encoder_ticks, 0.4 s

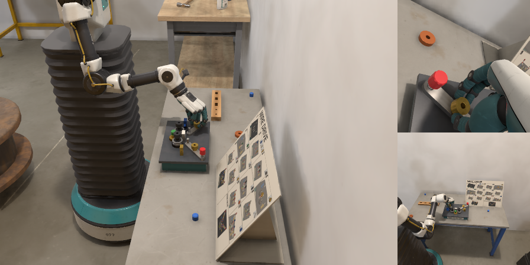R joints 6 13 98 -4 -69 26, 477 -348 885, 2 -3 -100, 92 -40 3, 18, tips 14 30 124, 24 63 125, 6 63 124, -10 40 60, -21 39 54. Torso joints 443. Base. Camera 548 -1588 1696, -4 82 -57, 100 5 0
2112,2196,3166,1999,1267,2345,18,14,30,124,24,63,125,6,63,124,-10,40,60,-21,39,54,443,0,0,2048

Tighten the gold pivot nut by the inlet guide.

2267,2061,2932,1619,1031,2905,3,17,47,118,23,55,123,5,55,121,-10,41,57,-21,40,52,443,0,0,2048
